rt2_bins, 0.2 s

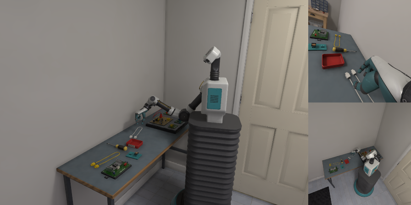R 580 -75 117, -1 32 -95, 82 54 17, 16, tips 15 25 125, 15 68 126, 6 43 74, -10 40 66, -21 39 59. Base. Camera 68 1635 888, 21 -93 -31, -97 -22 1

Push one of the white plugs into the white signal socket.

0 136 131 124 139 135 114 212 128 128 128 128 128 128 128 128 128 128 128 128 128 128 128 128 128 128
